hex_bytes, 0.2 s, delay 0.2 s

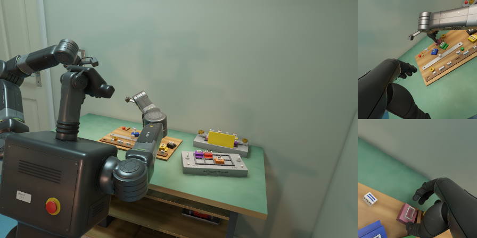R -134 538 1310, 0 100 0, 45 0 89, 44, tips 15 18 124, 24 76 125, 6 76 125, -10 41 64, -22 40 57. L -352 297 990, 0 100 0, -29 0 -96, 96, tips 15 12 123, 21 -106 124, 4 -106 125, -13 -107 122, -28 -104 102. Base. Camera 598, 3 34 94, 100 -9 0

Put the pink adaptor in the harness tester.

8087F488881580F7FE8BE800800800800800800800800800800800800800800800800800800800800800000800800800800800800800800800800800800800800800800800800
